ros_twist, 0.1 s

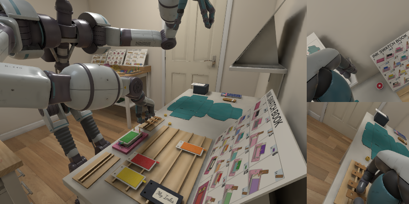R 494 98 40, -1 0 -100, 8 100 0, 2, tips 24 39 134, 27 69 135, 9 54 86. L 660 240 496, 0 0 -100, -100 0 0, 119, tips 22 14 152, 30 -130 154, 6 -130 154. Base. Camera 906 -455 412, -51 78 -36, 84 54 -2

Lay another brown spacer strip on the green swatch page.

right_twist: {linear: {x: 0.053, y: -0.115, z: 0.102}, angular: {x: 0.00, y: 0.00, z: 0.00}}
right_gripper: {position: 0.000}
right_thumb: {thumb_x: 0.000, thumb_y: 0.000, thumb_z: 0.000}
right_index: {index_x: 0.000, index_y: 0.000, index_z: 0.000}
right_middle: {middle_x: 0.000, middle_y: 0.000, middle_z: 0.000}
left_twist: {linear: {x: 0.000, y: 0.000, z: 0.000}, angular: {x: 0.00, y: 0.00, z: 0.00}}
left_gripper: {position: 0.119}
left_thumb: {thumb_x: 0.000, thumb_y: 0.000, thumb_z: 0.000}
left_index: {index_x: 0.000, index_y: 0.000, index_z: 0.000}
left_middle: {middle_x: 0.000, middle_y: 0.000, middle_z: 0.000}
cmd_vel: {linear: {x: 0.000, y: 0.000}, angular: {z: 0.00}}
